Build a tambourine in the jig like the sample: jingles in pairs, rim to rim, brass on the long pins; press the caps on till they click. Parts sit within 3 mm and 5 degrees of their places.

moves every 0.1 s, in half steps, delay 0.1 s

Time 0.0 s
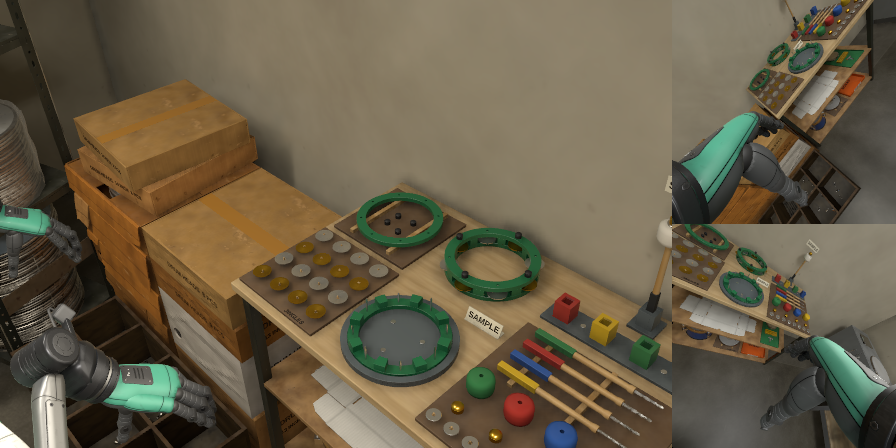C537 R422701400499600500593501537096t515488623i521606624m504606625r487607622l472604602e416686313 L341709499500600500407500464096t515512623i521394624m504394625r487393622l472396602e282733478

hold
R499492498 L499492498
R496476498502500499500e501490504 L496478498502500499500e497482500
R493458498e500476506 L493462498e493466498
R492444497500500497500e494462505 L492448497500500497500e496454501
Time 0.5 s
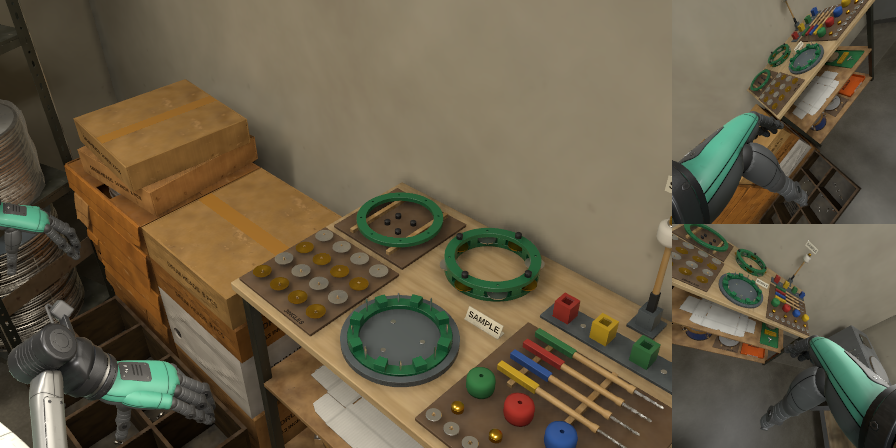C537 R422698400499600500593500537096t515488623i521606624m504606625r487607622l472604602e416686313 L341706499500600501407501463096t515512623i521394624m504394625r487393622l472396602e282732478

R493446495e493460504 L495446497e500452503
R499452498e491460502 L499450498e498452501
R501460502e492460499 L503458500e496454501
R504462502e490460498 L501460502e497458500
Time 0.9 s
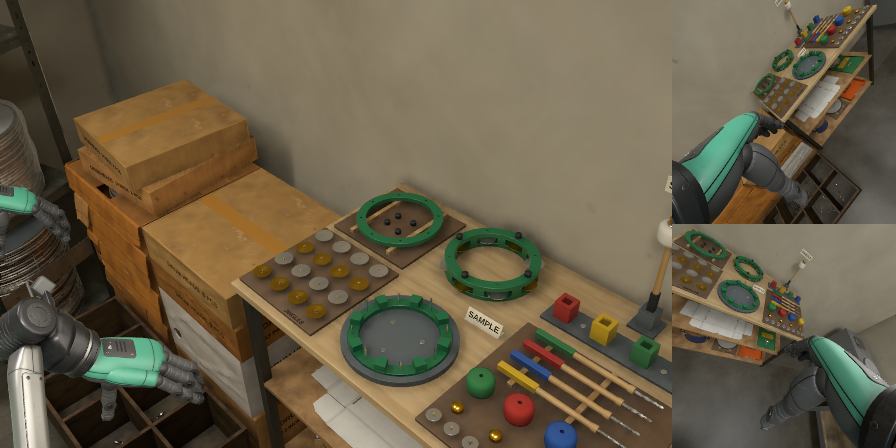C537 R421687399501600500593499537096t515488623i521606624m504606625r487607622l472604602e414677314 L340696499501600501407502464096t515512623i521394624m504394625r487393622l472396602e282722479

R501462502e492460497 L500460500e497460500
R501462502e492462497 L501462502e497460500
R503462500e490460498 L503460500501500502500e498458501
R506468500500500503500e493466498 L504468502e500462500
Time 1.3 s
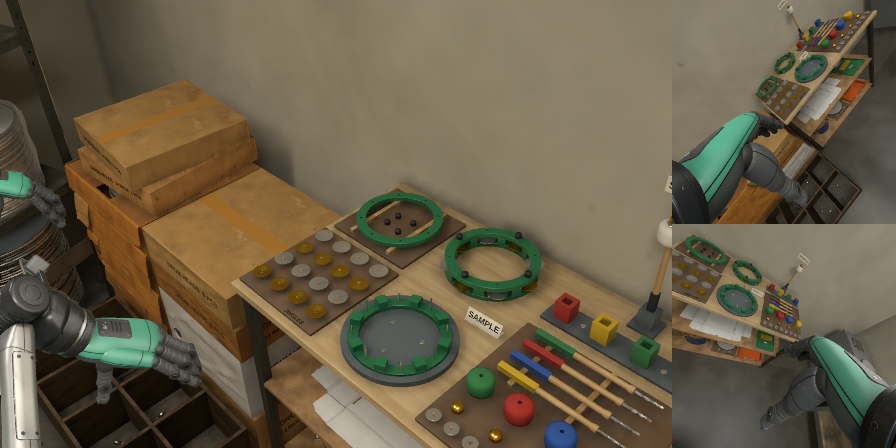C537 R421679399501600500593499537096t515488623i521606624m504606625r487607622l472604602e412669314 L340687499501600500407501464096t515512623i521394624m504394625r487393622l472396602e281713479

R507480502e497472497 L506478500500500503500e492470497
R505494503e502486499 L507492502
R503504500
hold
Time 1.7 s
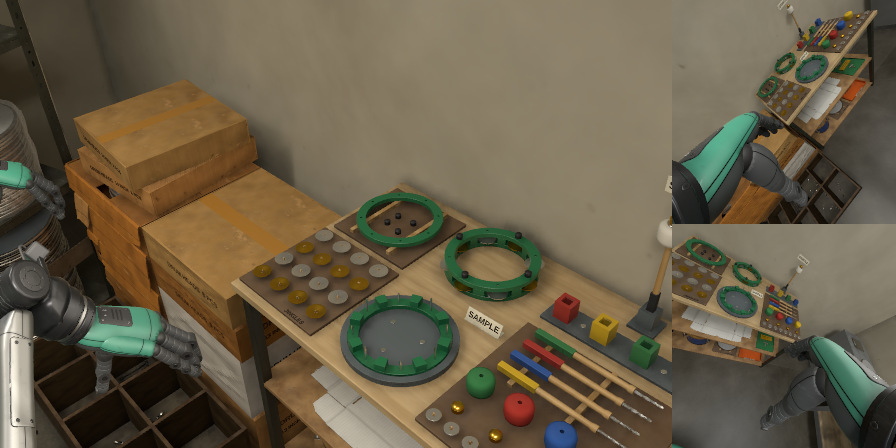C537 R422675400499600500593501537096t515488623i521606624m504606625r487607622l472604602e411663314 L341682499500600501407500464096t515512623i521394624m504394625r487393622l472396602e280706478

hold
hold
hold
B502500501
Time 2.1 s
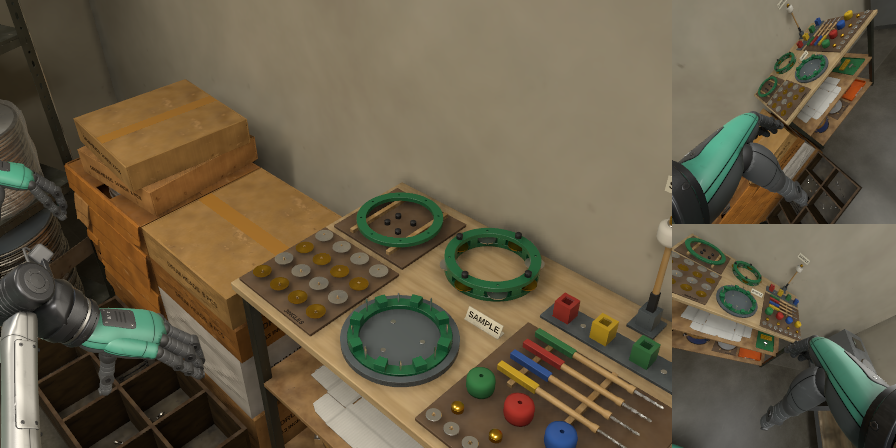C537 R423676400499600500593501537096t515488623i521606624m504606625r487607622l472604602e411663313 L342683499499600500407500464096t515512623i521394624m504394625r487393622l472396602e280707478

B505500503
B509501504
B513502506
L501500502 B517502507
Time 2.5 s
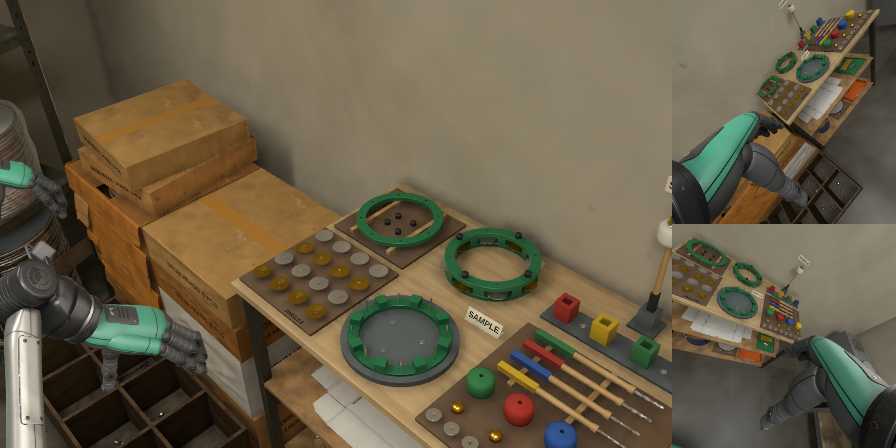C537 R424675401499600500593500538096t515488623i521606624m504606625r487607622l472604602e413663315 L342683500500600501407500463096t515512623i521394624m504394625r487393622l472396602e281707479

B520502509
B523502511
B526502513
B529503514
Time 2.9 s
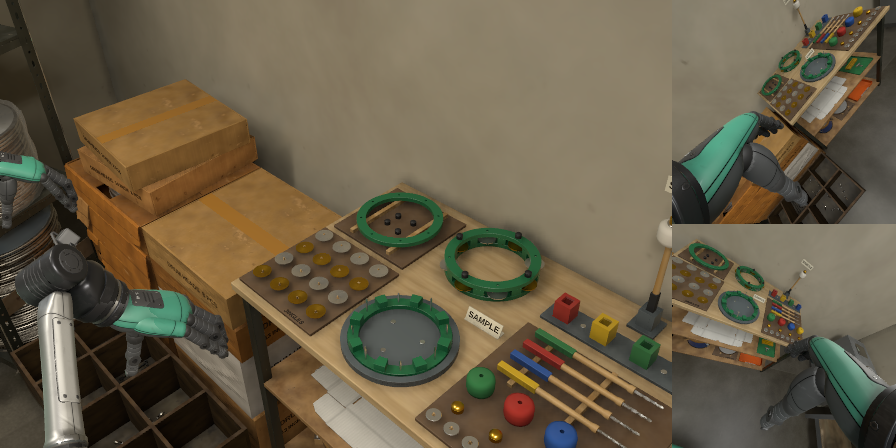C537 R431675409499600500591501540096t515488623i521606624m504606625r487607622l472604602e421663321 L346683505500600501408500460096t515512623i521394624m504394625r487393622l472396602e285707482

B532503515
B534504516
B537504517
B539504518
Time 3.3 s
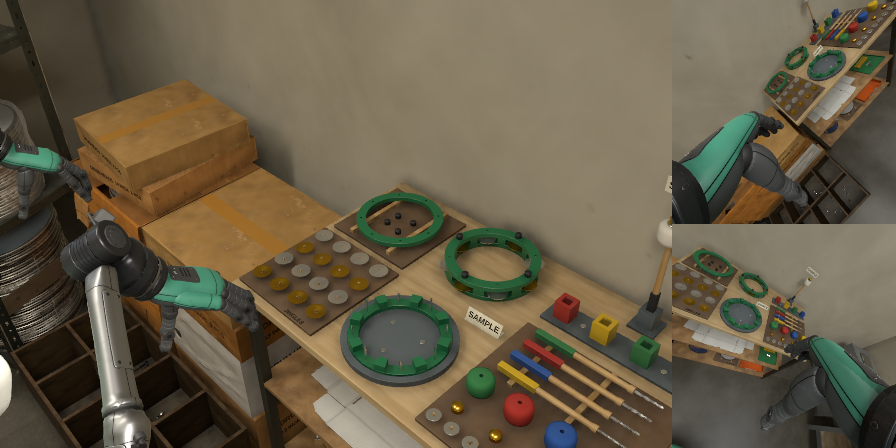C537 R440675420499600500590501544096t515488623i521606624m504606625r487607622l472604602e434663332 L351683513500600501410500456096t515512623i521394624m504394625r487393622l472396602e291707487

B541504519
B542504520
B543505520
B544505521
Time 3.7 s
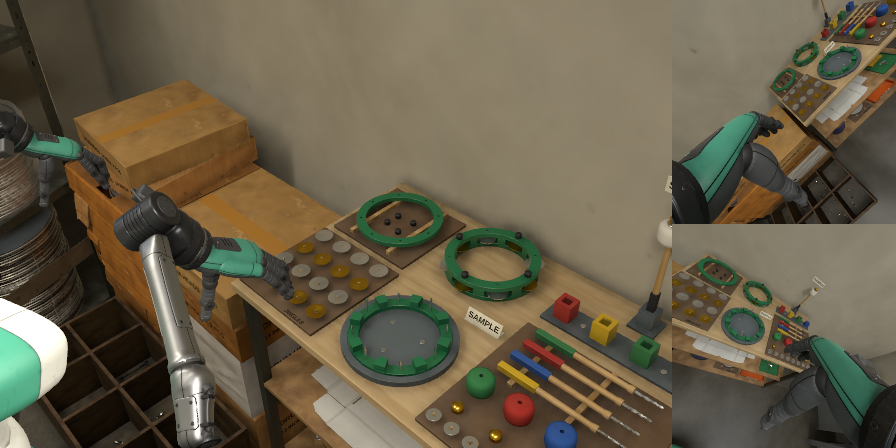C537 R451675436499600500587501549096t515488623i521606624m504606625r487607622l472604602e450663347 L357683523500600501413500451096t515512623i521394624m504394625r487393622l472396602e298707493

B545505521
B546505521
B546505521
B546505521
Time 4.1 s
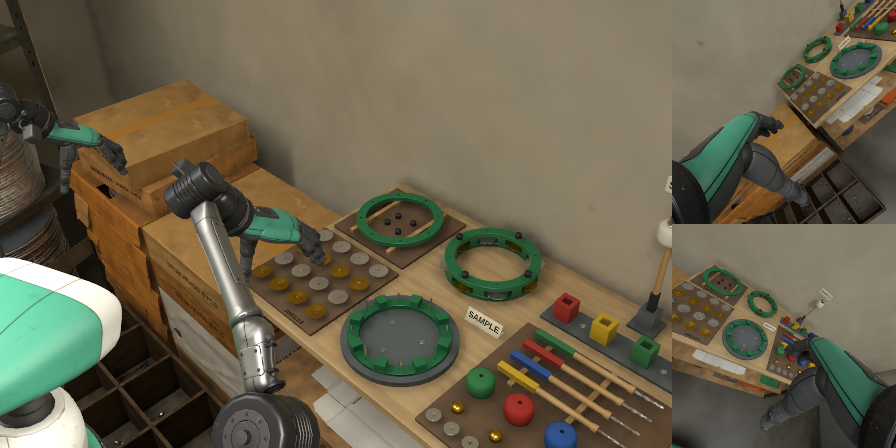C537 R463675453499600500584501555096t515488623i521606624m504606625r487607622l472604602e466663364 L364683535500600501416500446096t515512623i521394624m504394625r487393622l472396602e306707501

B545504521
B544504521
B543504520
B541505519
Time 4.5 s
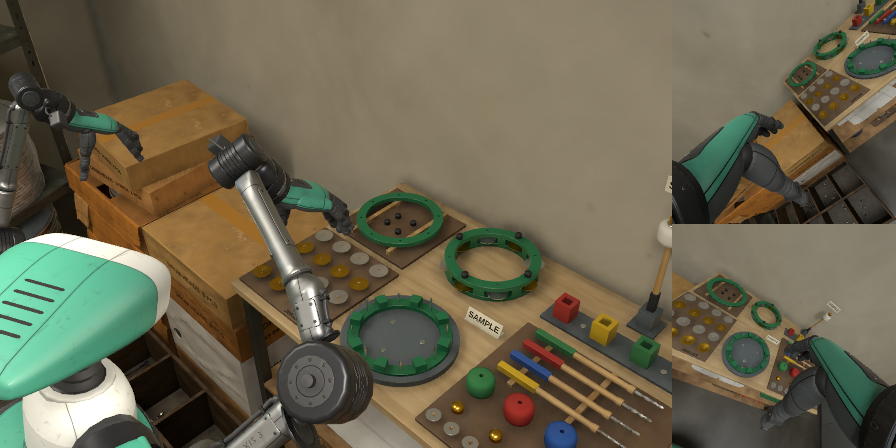C537 R473675471499600500580501560096t515488623i521606624m504606625r487607622l472604602e482663382 L369683546500600500419500441096t515512623i521394624m504394625r487393622l472396602e314707509

B540505518
B538504518
R497498500 B536503517
B533503516
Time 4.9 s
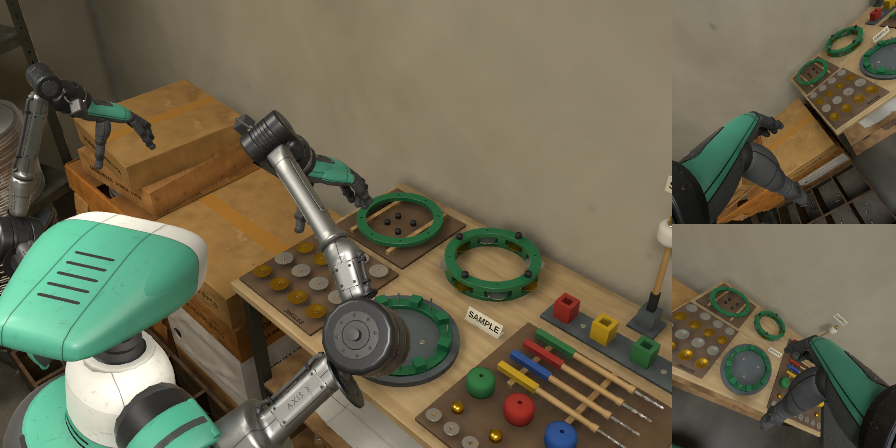C537 R480675485499600500577501563096t515488623i521606624m504606625r487607622l472604602e495663400 L373683556500600500422500437096t515512623i521394624m504394625r487393622l472396602e320707517

B530503514
B528503513
B525503511
B522502510
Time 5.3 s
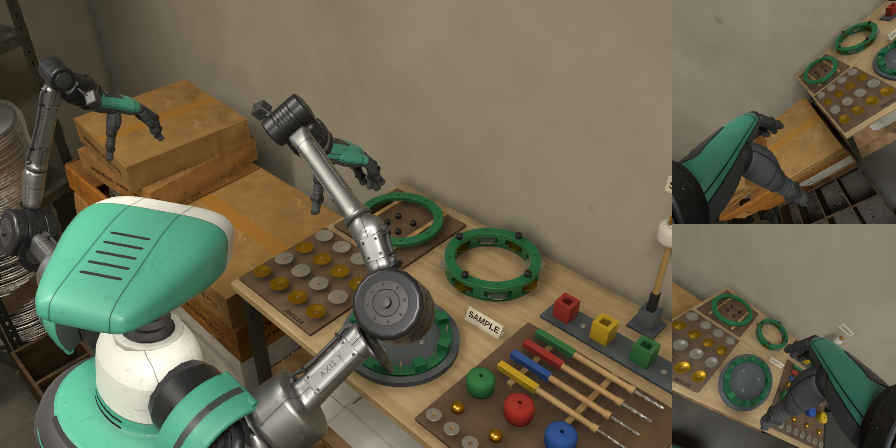C537 R486675498499600500575501566096t515488623i521606624m504606625r487607622l472604602e504663413 L376683564499600500425500434096t515512623i521394624m504394625r487393622l472396602e325707524

B518501509
B514501507
B511501505
B507501503
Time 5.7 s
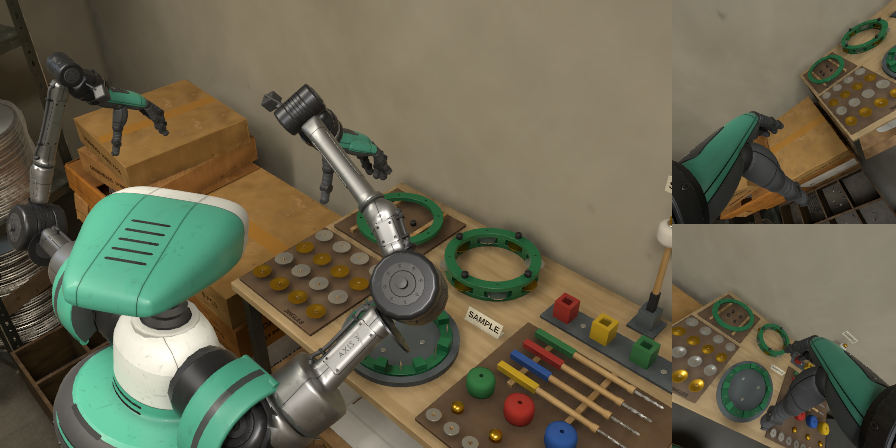C537 R489675507499600500573501568096t515488623i521606624m504606625r487607622l472604602e510663422 L377683570499600500427500432096t515512623i521394624m504394625r487393622l472396602e328707527

hold
hold
hold
hold
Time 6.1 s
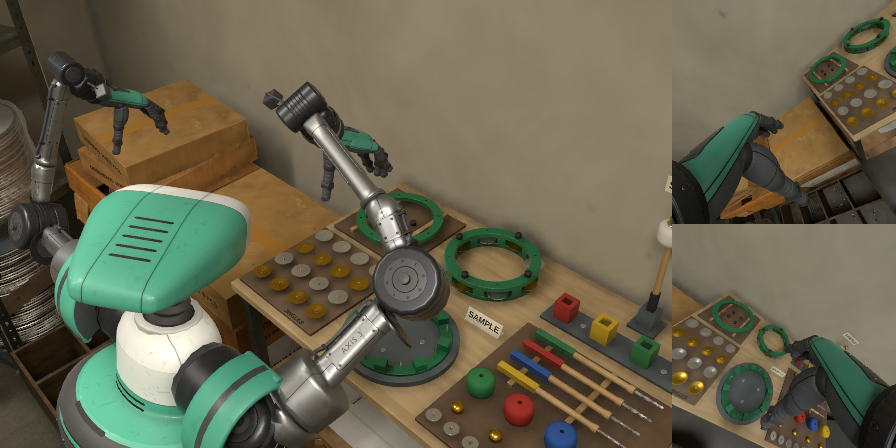C537 R490675508499600500573501569096t515488623i521606624m504606625r487607622l472604602e511663424 L377683571499600500427500432096t515512623i521394624m504394625r487393622l472396602e328707528

hold
hold
hold
hold
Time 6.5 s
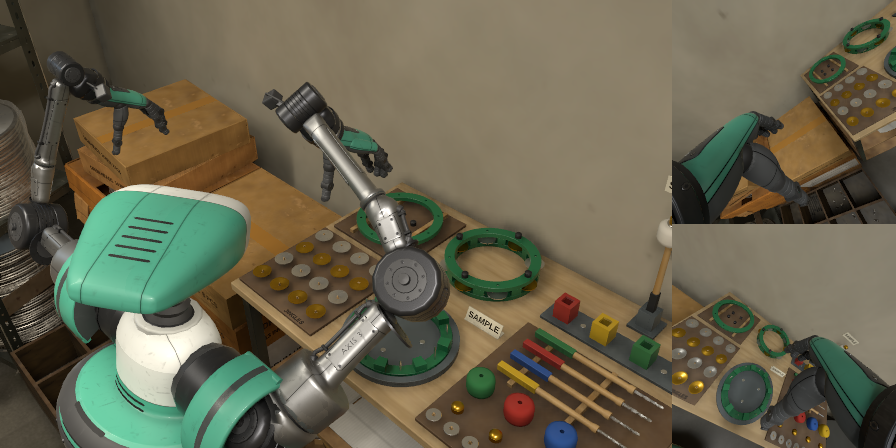C537 R490675508499600500573501569096t515488623i521606624m504606625r487607622l472604602e511663424 L377683571499600500427500432096t515512623i521394624m504394625r487393622l472396602e328707528

R515500487e507496478
R533500474e513492457
R560498457e524502442
R578498444
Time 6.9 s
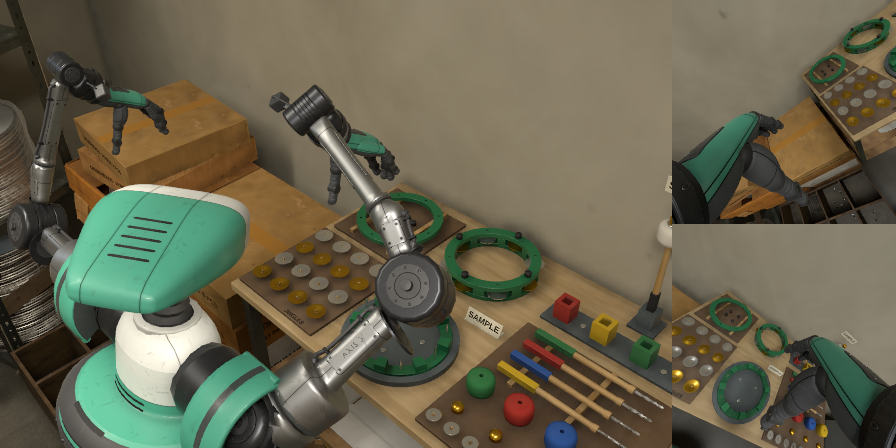C537 R494675505499600500572500569096t515488623i521606624m504606625r487607622l472604602e512662420 L377683571500600500427500432096t515512623i521394624m504394625r487393622l472396602e328707528

R590500433
R592500432
R592498432
R592498432
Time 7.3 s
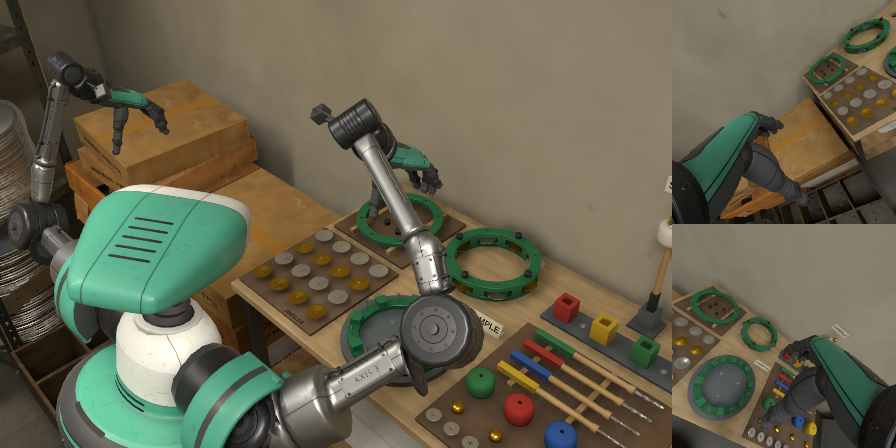C537 R513675492499600500572500569096t515488623i521606624m504606625r487607622l472604602e519667405 L378683571500600500427500432096t515512623i521394624m504394625r487393622l472396602e328707528

R595498432
R595500432
R593500434
R592500432
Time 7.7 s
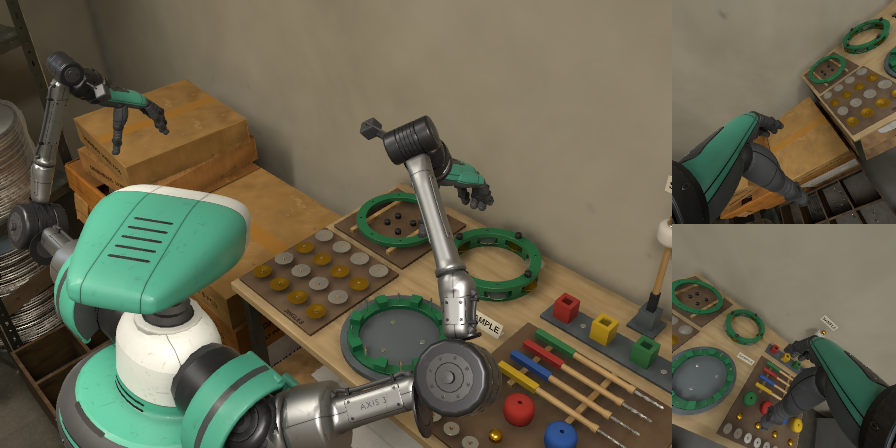C537 R532675478499600500572501569096t515488623i521606624m504606625r487607622l472604602e523674392 L377683571500600500427500432096t515512623i521394624m504394625r487393622l472396602e328707528

R589500435e500520450
R584500439e498514457
R566498451
R547498465
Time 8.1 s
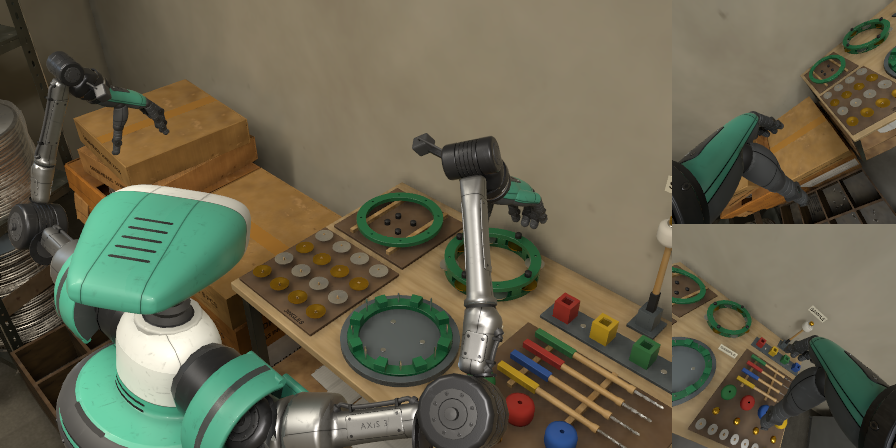C537 R550675464499600500572501569096t515488623i521606624m504606625r487607622l472604602e524679382 L377683570500600500427500432096t515512623i521394624m504394625r487393622l472396602e328707528

R523500483
R508500494
hold
hold
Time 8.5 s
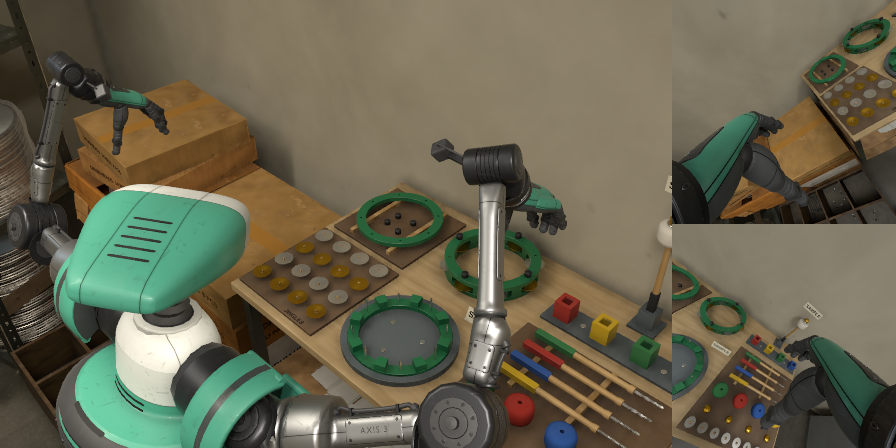C537 R555675461499600500572501569096t515488623i521606624m504606625r487607622l472604602e524680379 L377683571499600500427500432096t515512623i521394624m504394625r487393622l472396602e328706528

hold
L500500500
L501504502499498498500
L501508504497496500500
L502512506496494498500
L504516507493494498500e504512502
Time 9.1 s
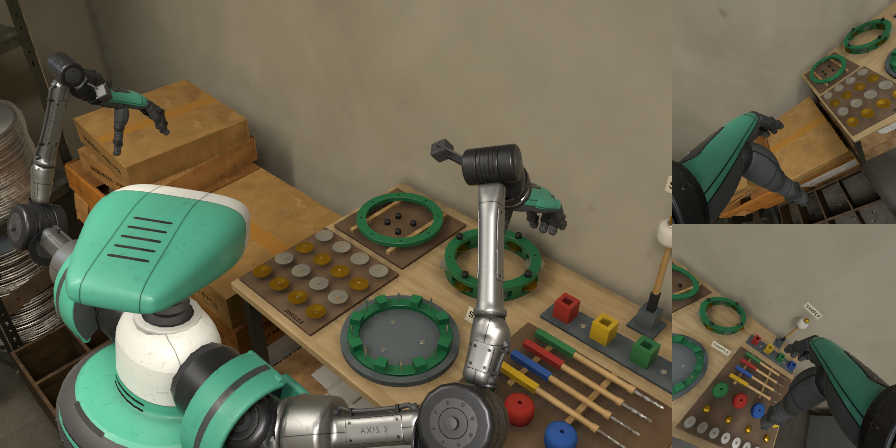C537 R555675461499600500572500569096t515488623i521606624m504606625r487607622l472604602e524680379 L378684571500600499428500431096t515512623i521394624m504394625r487393622l472396602e328707528

L505522509492492497500e507516505
L509526511492490497500e505518503
L512530511489490496500e504520502
R500498500 L515534511488488495500e504522502
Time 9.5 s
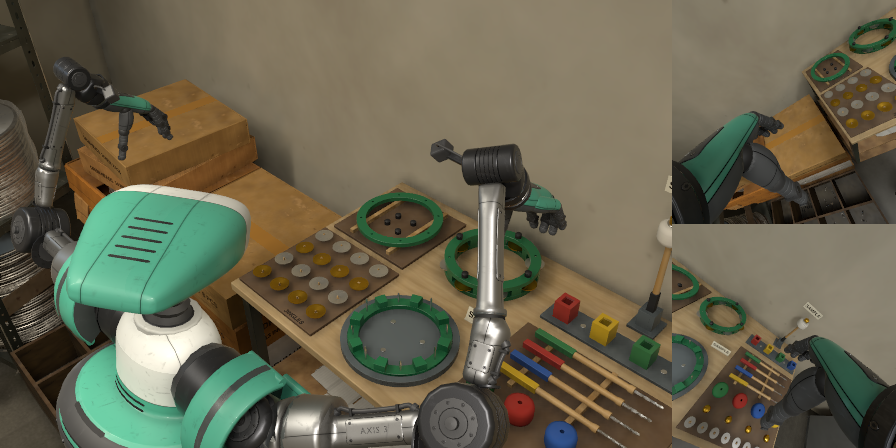C537 R555675461499600500572500569096t515488623i521606624m504606625r487607622l472604602e524680379 L379688573502600494432497427096t515512623i521394624m504394625r487393622l472396602e329710529

L519538513488488495500e510524505
L526542515488488495500e514528507
L533542514488488495500e514526507
L539548512485488495500e519530510
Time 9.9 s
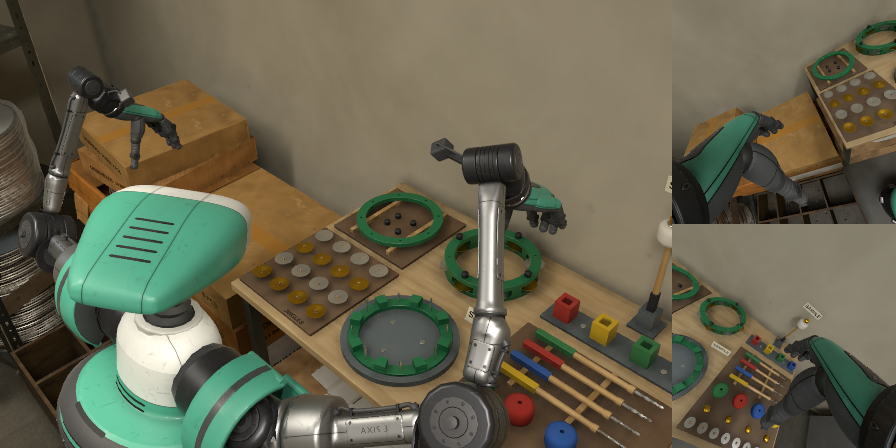C537 R555675461499600500572500569096t515488623i521606624m504606625r487607622l472604602e524680380 L382695575506599486437493423096t515512623i521394624m504394625r487393622l472396602e330714530

L547548509483488496500e524530513
L556546507485490495500e529530515
L564546504486492496500e531528515
L572544499486492496500e537528519
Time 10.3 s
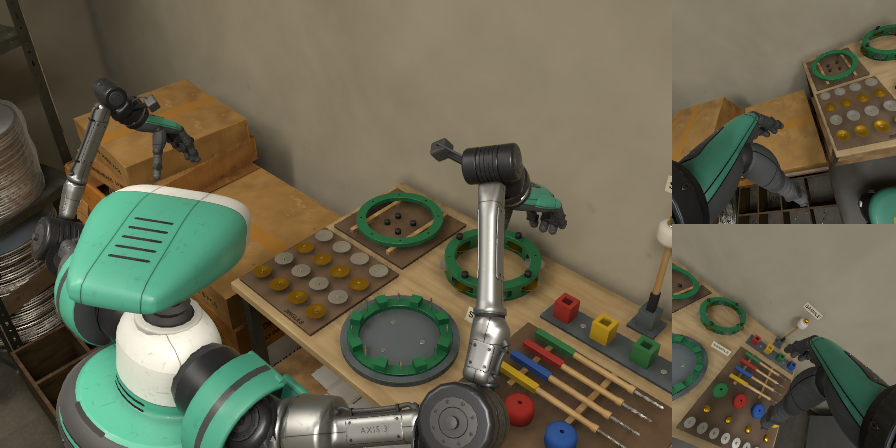C537 R555675461499600500572500569096t515488623i521606624m504606625r487607622l472604602e524680380 L392704576511597476444486419096t515512623i521394624m504394625r487393622l472396602e335720532

L581540494487494498500e541524520
L589540490489496499500e546522524
L595532485492498499500e551518523
L600528478494498500500e554514523
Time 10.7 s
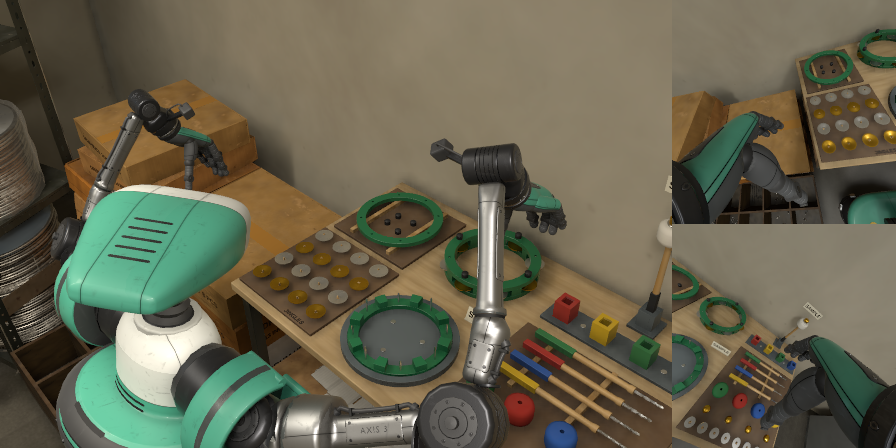C537 R555675461499600500573500569096t515488623i521606624m504606625r487607622l472604602e524680380 L410714575514593467447478418096t515512623i521394624m504394625r487393622l472396602e343725536

L602520471496500501500e555506524
L604518464
L603512460500500503500
L600508457503502503500e558490522
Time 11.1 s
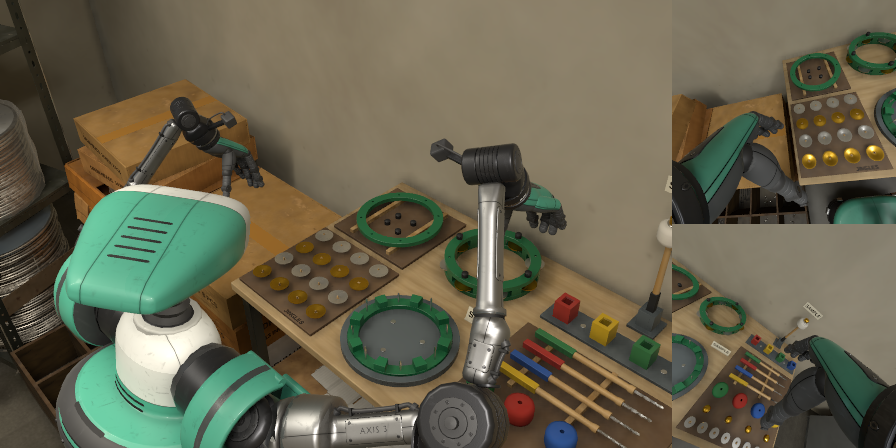C537 R555675461499600500573500569096t515488623i521606624m504606625r487607622l472604602e524680379 L431719569513592463448475419096t515512623i521394624m504394625r487393622l472396602e355726542

L595506454505502503500e552480521
L588504449508502503500e550476518
L582502448511502504500e551474517
L575500449512502505500e549468514
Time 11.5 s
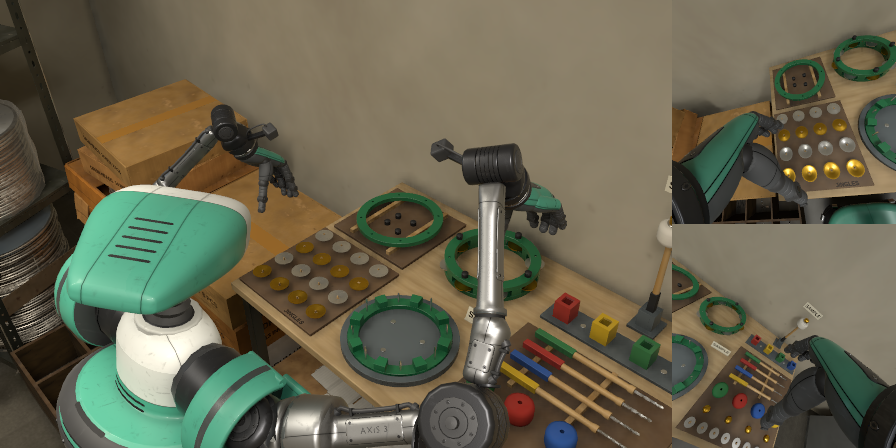C537 R555675461499600500573501569096t515488623i521606624m504606625r487607622l472604602e524680380 L450720560509594467447476418096t515512623i521394624m504394625r487393622l472396602e367723546

L566502451515502505500e544466512
L559500455515500505500e540464510
L552502459515500503500e538464507
L544500462515500503500e534464506
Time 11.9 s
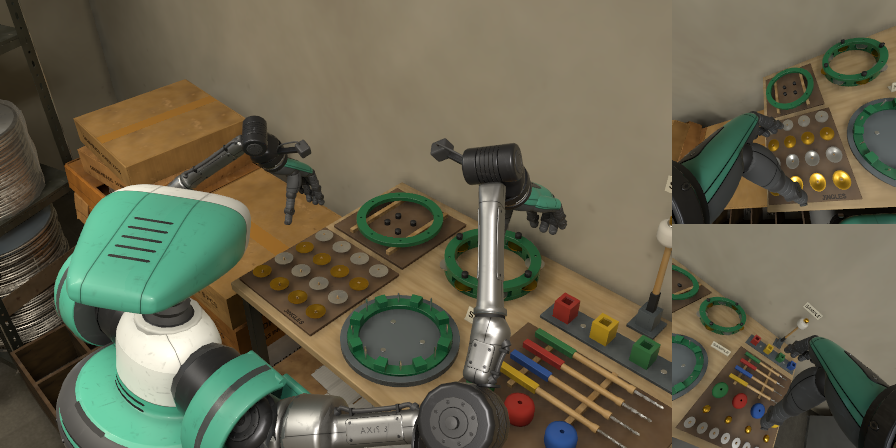C537 R555675461499600500573500569096t515488623i521606624m504606625r487607622l472604602e524680379 L464721550505597477447482417096t515512623i521394624m504394625r487393622l472396602e377716549

L535502467517500504500e529464504
L529502473515500503500e525466502
L526502478515500503500e523468502
L521502482513498502500e518470500
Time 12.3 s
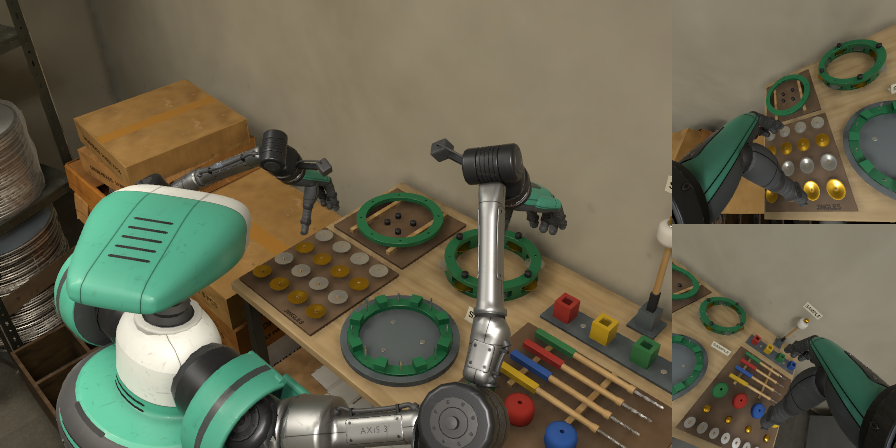C537 R555675461499600500573501569096t515488623i521606624m504606625r487607622l472604602e524680379 L472721544502599487448490415096t515512623i521394624m504394625r487393622l472396602e384708550

L517502486511498501500e517472499
L512500487511498501500e510474499
L508504491508500501500e510484499
L506500495506500500500e507488499
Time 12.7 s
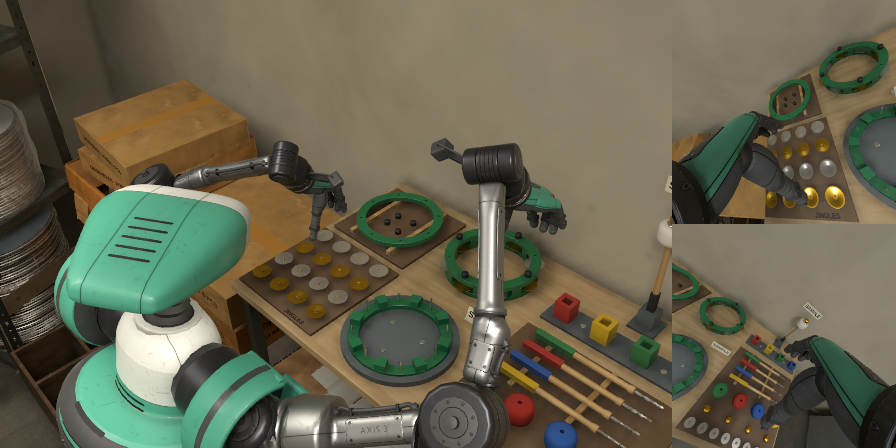C537 R555675461499600500572500569096t515488623i521606624m504606625r487607622l472604602e524680380 L476722541501600497449498414096t515512623i521394624m504394625r487393622l472396602e387703550

L503500497e504494499
hold
hold
L500500500
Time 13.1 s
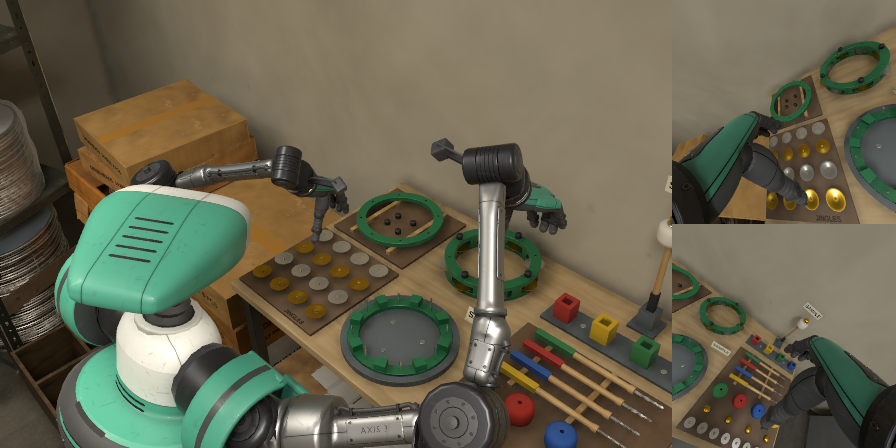C537 R555675461499600500572500569096t515488623i521606624m504606625r487607622l472604602e524680380 L477722540500600500449500414096t515512623i521394624m504394625r487393622l472396602e388701549

hold
hold
Lm500502500
Li498500500m500519499r500511501l500502501
Li496500500m500544485r500542494l502524507
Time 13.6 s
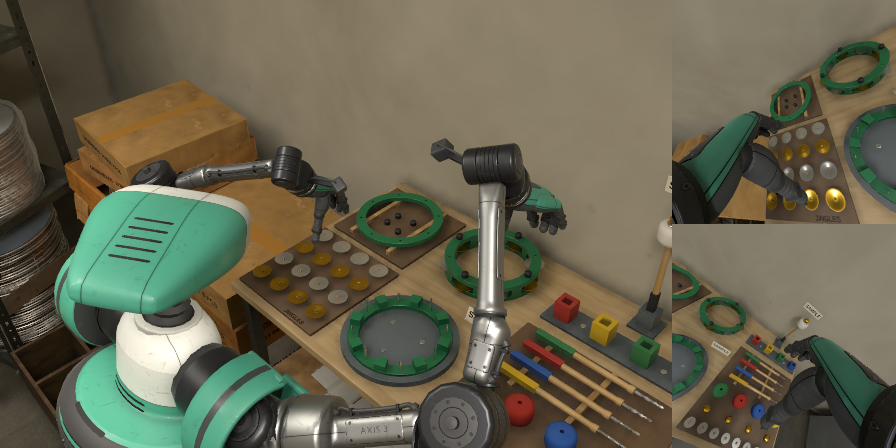C537 R555675461499600500572500569096t515488623i521606624m504606625r487607622l472604602e524680380 L477723540500600499449500414096t515512623i521394624m504394625r487393622l472396602e388701549

Li495500500m502555462r502563467l506554496
Lm502541456r503551448l507561468
Li498500500m502518469l505539455
Ll501511465
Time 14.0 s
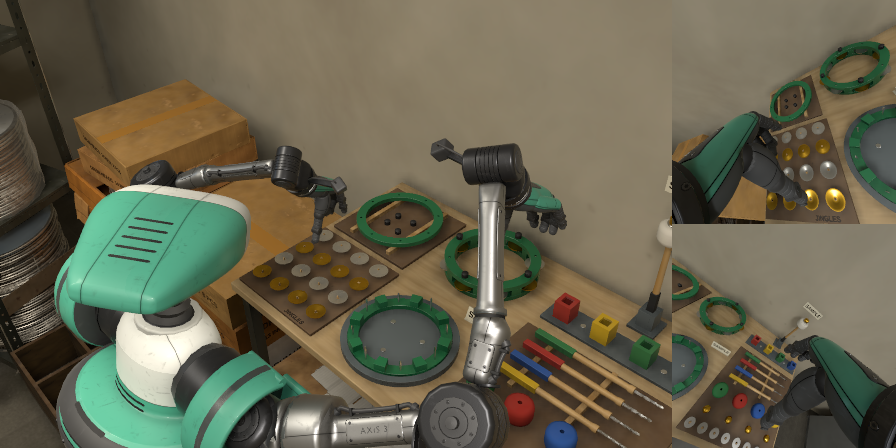C537 R555675461499600500573500569096t515488623i521606624m504606625r487607622l472604602e524680380 L477723540500600499449500414073t515512623i516395624m505452591r489457591l477450598e388701549

Lm500501494l500499484
Li500501500m500500495r500499495l500499494
L499508498501500502500t500494501i500506501
L500524497t500489501i500511501
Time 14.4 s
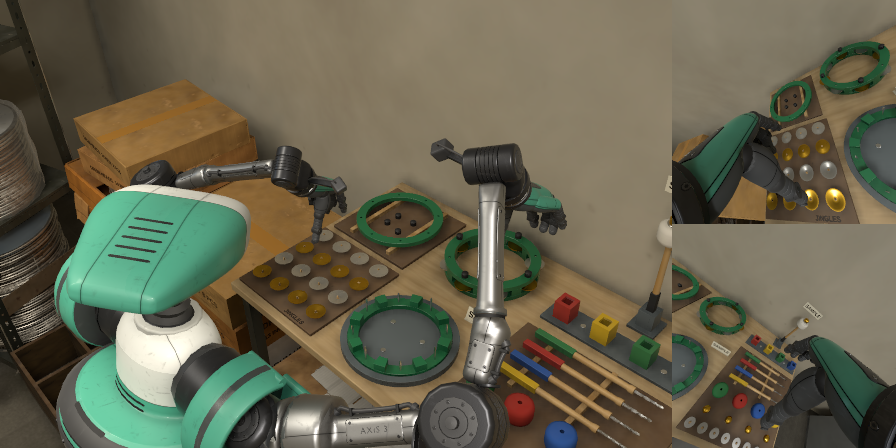C537 R555675461499600500573500569096t515488623i521606624m504606625r487607622l472604602e524680380 L477723540500600499449500414071t515512623i515395624m506457576r490461569l478461561e388701549

L500548497500498500500t500488501i500514498
L500572497t500489499i500514492
L499588496500496500500t500489494i500514485
L500596494t500488485i499505492e492532499
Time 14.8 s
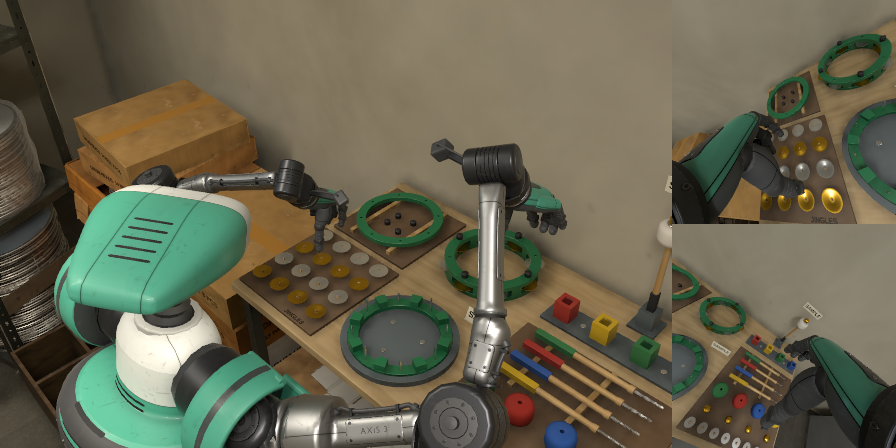C537 R555675461499600500572500569096t515488623i521606624m504606625r487607622l472604602e524680380 L477732540500600500450500414049t515499624i516412622m506457574r490460566l478461560e387705550

L500600494503496500500t500491485i500503492e493532498
L500600494t500494497i500504497r500500499l500500499e495536497
L499598493500498500500t500490502i502513494m500500497r500500497l501500497e498538494
L500594494500498500500t500500498i500499500m500500501r499500500l501500500e499536496
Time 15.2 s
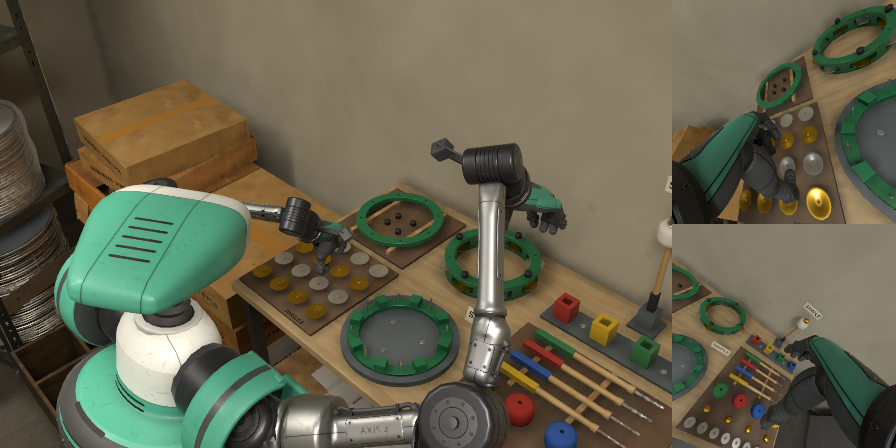C537 R555675461499600500572500569096t515488623i521606624m504606625r487607622l472604602e524680380 L477750539500600500452500412033t516486610i515420611m506457574r490460566l478461560e386712549

L500576497i499496500m500500501r500500501e500528494
L500556497500498500500l500500501
L500530497i500498500
hold
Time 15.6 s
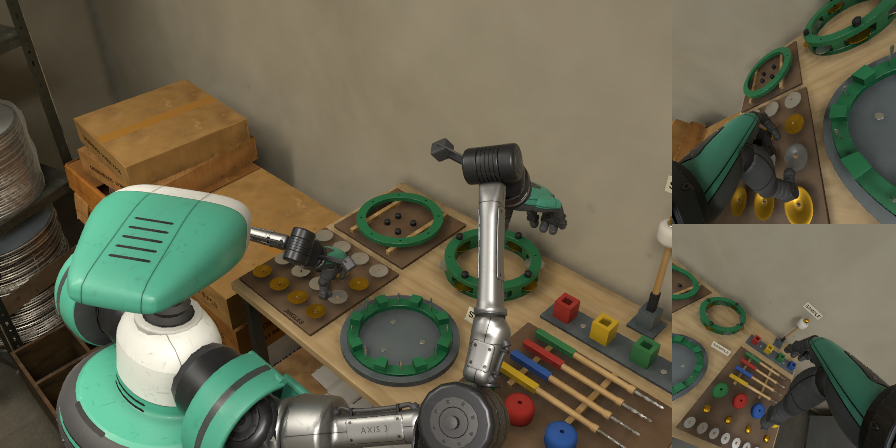C537 R555675461499600500572501569096t515488623i521606624m504606625r487607622l472604602e524680380 L477767538500600500453500412030t516485609i516422609m506457574r490460566l479461560e386718548

hold
hold
hold
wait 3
L500508500
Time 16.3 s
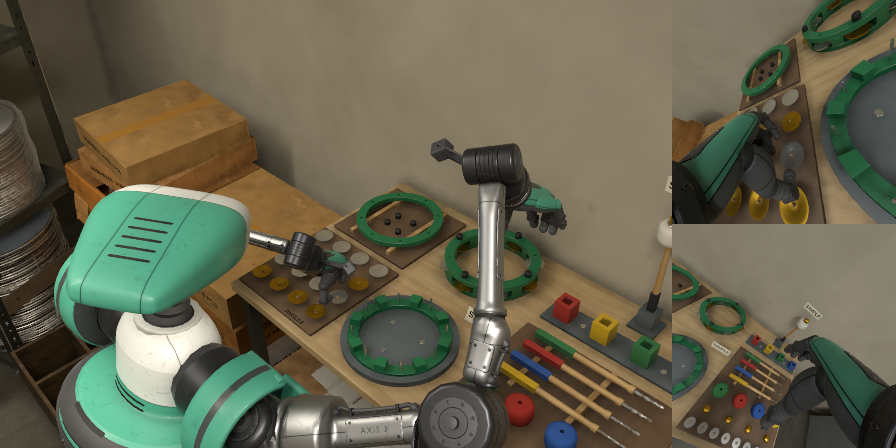C537 R555675461499600500573500569096t515488623i521606624m504606625r487607622l472604602e524680379 L477770537500600500453500411032t516486609i516421609m506457574r490460566l479461560e386719548

L499518498
L499526498
L500524500
L500514500
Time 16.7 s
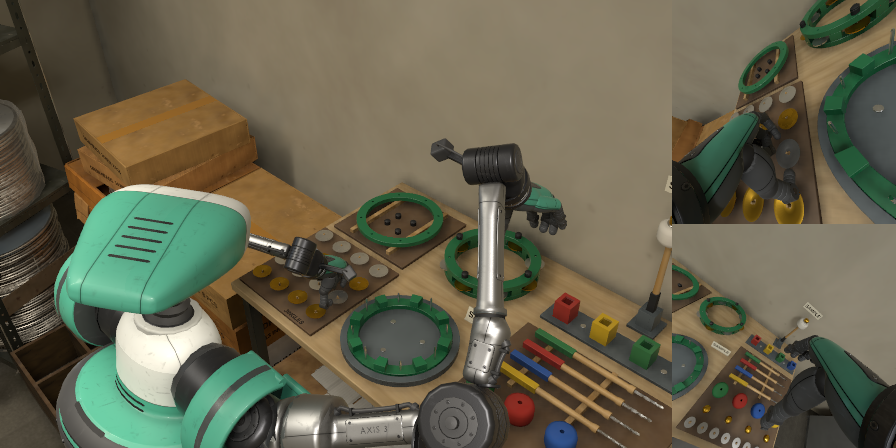C537 R555675461499600500573500569096t515488623i521606624m504606625r487607622l472604602e524680379 L477774537500600500453500411032t516486609i516421609m506457574r490460566l479461560e386721548

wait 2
Lt500497498i500503498
L500500500t501492498i501508499
Lt500497500i500501500
Lt500497499i500503499m500500498r500500498l500499498
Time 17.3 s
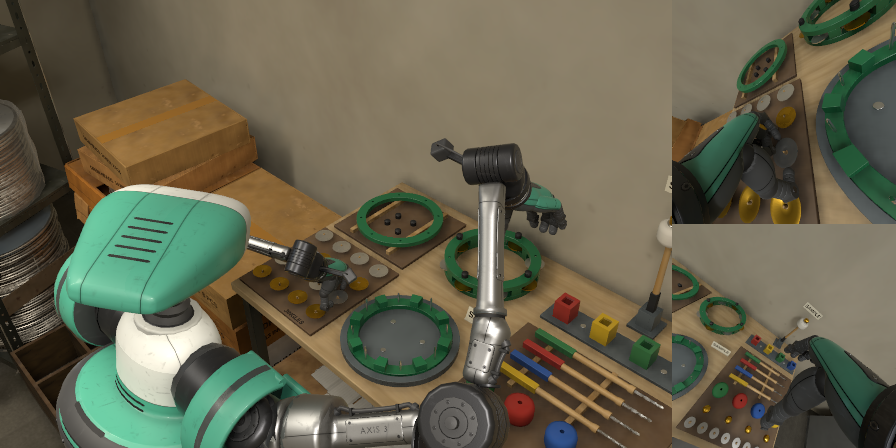C537 R555675461499600500573500569096t515488623i521606624m504606625r487607622l472604602e524680379 L477775537500600500453500411030t516484608i516422608m506457574r490460566l479461560e386721547

Lt500501499i501504499m500499500r499500500l500499500
Lt500500499i500504499m501500500
Lt500499499i500502499m500500498r500500498l500500499
L499500498i500502500m500500497l500500498
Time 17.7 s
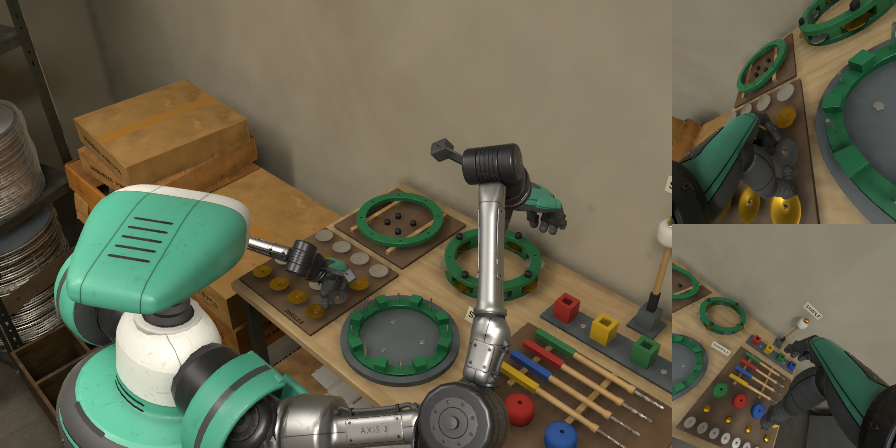C537 R555675461499600500572500569096t515488623i521606624m504606625r487607622l472604602e524680379 L477775537500600500454500411024t516481606i517427608m506456573r490460565l479460559e386721547

Lm500500497r500500497
Lm500500497r500499497l501500498
Li500503499l501500498
hold
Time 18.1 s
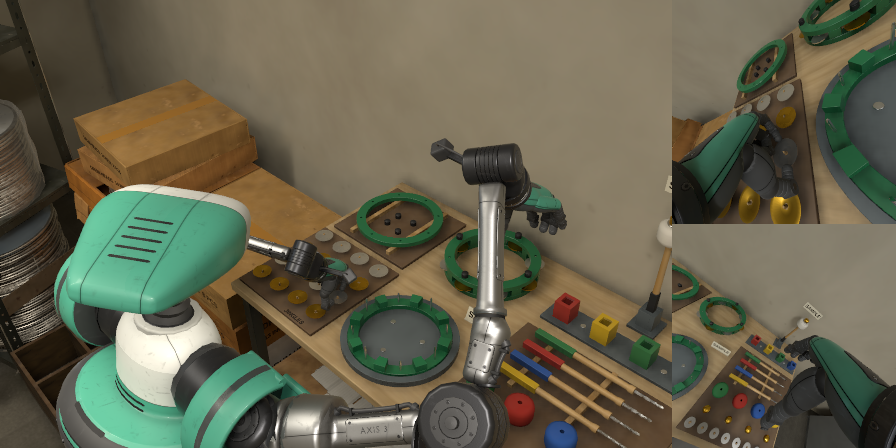C537 R555675461499600500572500569096t515488623i521606624m504606625r487607622l472604602e524680379 L477775537500600500453500411023t516480606i516427608m506456570r490460562l478460557e386721547

Lm500500499
hold
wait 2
L500498500
L500496500
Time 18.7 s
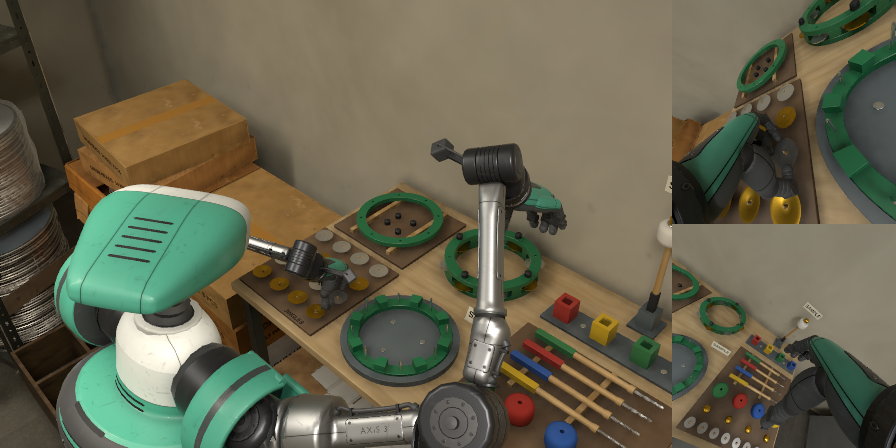C537 R555675461499600500573500569096t515488623i521606624m504606625r487607622l472604602e524680379 L477775537500600500453500411024t516480606i516427608m506456568r490459561l479460555e386721547

L500492500
L499482498
L502470496
L510454481
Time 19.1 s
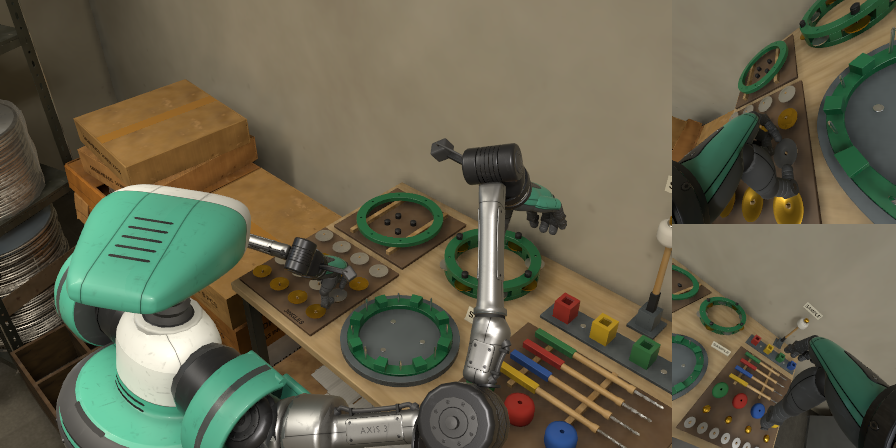C537 R555675461499600500573501569096t515488623i521606624m504606625r487607622l472604602e524680379 L477773537500600500453500411023t516480606i516427608m506456568r490459561l479460555e386721547

L522444461e540480500
L539454435
L549474416
L556490405
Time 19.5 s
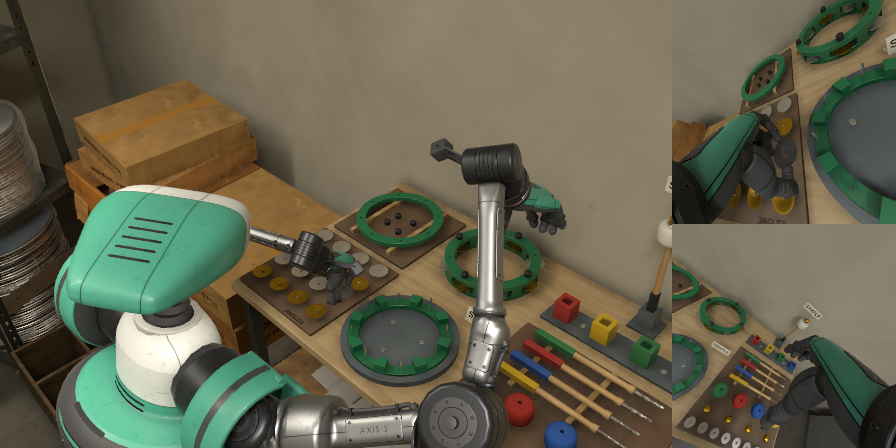C537 R555675461499600500573500569096t515488623i521606624m504606625r487607622l472604602e524680380 L483763528500600500453500412024t516480606i516427608m506456568r490459561l479460555e393718547

L555496404e595506464
L555500404e594504456
L555500404e591504449
L555500404e585504443
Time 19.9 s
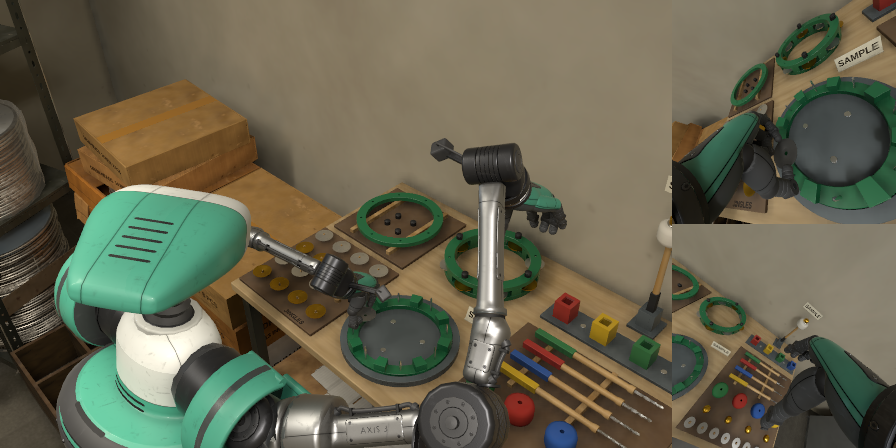C537 R555675461499600500573500569096t515488623i521606624m504606625r487607622l472604602e524680380 L494763508499600501454500411024t516480606i516427608m506456568r490459561l479460555e413720540

L555500404e584484441
L551504409499500498500e574480439
L546506419e562492440
L533510440e542502451
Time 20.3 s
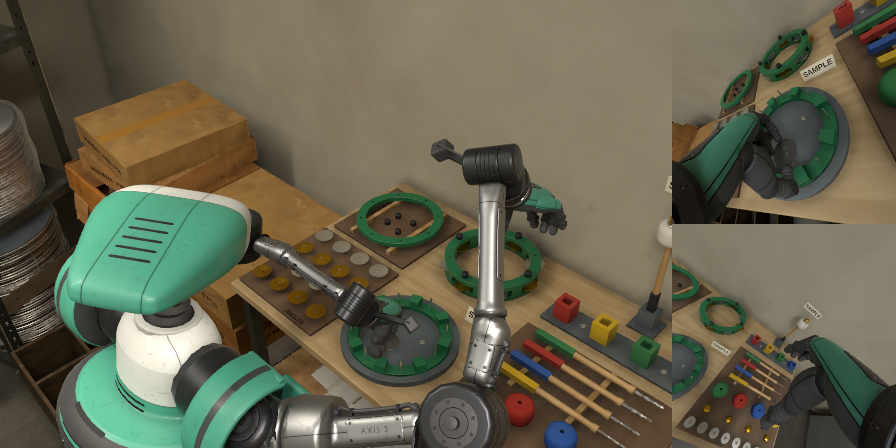C537 R555675461499600500572501569096t515488623i521606624m504606625r487607622l472604602e524680380 L505763489500600501454500411024t516480606i516427608m506456568r490459561l479460555e431718528

L520514462
L510508484
hold
hold
